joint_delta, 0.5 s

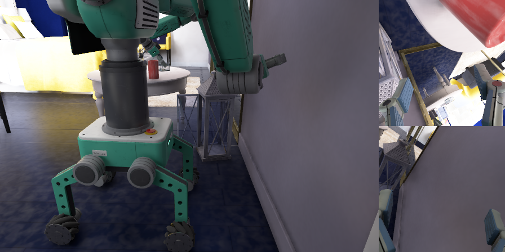R joints 110 55 26 120 65 -42 -19, 429 -178 651, 32 95 -7, 87 -26 42, 116. L joints 92 52 -60 137 -41 105 5, 20 669 565, 46 54 -71, -43 83 35, 86. Torso joints 15. Base. Camera 301 -839 741, -7 93 -37, 100 8 1

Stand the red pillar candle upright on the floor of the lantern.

R501500500500500501500500 L580558404496510449784525 B500500500
